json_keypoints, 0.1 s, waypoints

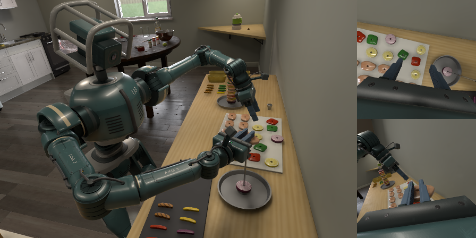R 543 154 270, 16 99 -2, 99 -16 -1, 14. L 493 363 231, 40 11 -91, 27 -96 0, 70. Base. Camera 764 -464 704, -56 67 -50, 80 60 -9
{"right": {"points": [523.9, 35.3, 271.9, 525.8, 156.5, 269.7, 559.6, 151.1, 269.4]}, "left": {"points": [445.1, 349.1, 340.2, 505.8, 319.5, 231.4, 481.1, 405.9, 231.1]}, "base": [0.0, 0.0, 0.000]}

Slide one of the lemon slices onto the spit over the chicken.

{"right": {"points": [524.1, 35.8, 191.6, 526.7, 156.9, 187.3, 560.5, 151.3, 187.0]}, "left": {"points": [427.3, 420.3, 274.6, 495.6, 405.6, 167.1, 453.6, 485.1, 167.2]}, "base": [0.0, -0.5, 0.000]}
